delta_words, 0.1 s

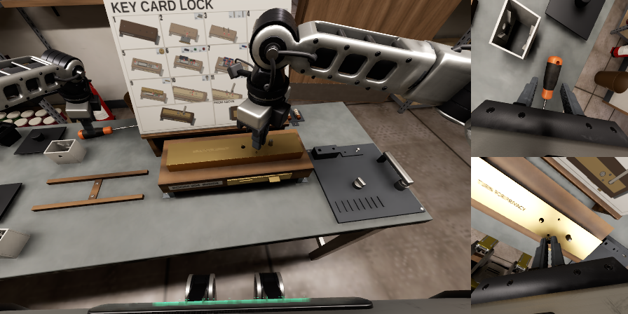R 54 315 283, 1 100 0, 60 0 80, 8. L -472 417 449, -32 95 7, -31 -17 94, 46. Base. Head -1 53. Camera 468, 0 80 60, 100 0 0

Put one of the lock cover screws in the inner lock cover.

R left 3 down 11 near 1 ccw 1 tipleft 1 close 8 L right 0 B500500500
